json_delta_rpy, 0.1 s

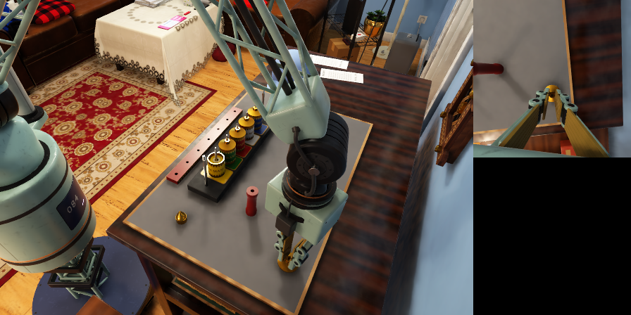R 747 -223 49, 0 0 -100, 72 -70 0, 15. Camera 622 -562 707, 0 70 -71, 100 0 0

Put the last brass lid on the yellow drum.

{"arm": {"position": {"x": -1.0, "y": 1.0, "z": 7.7}, "grip": 0.05}}
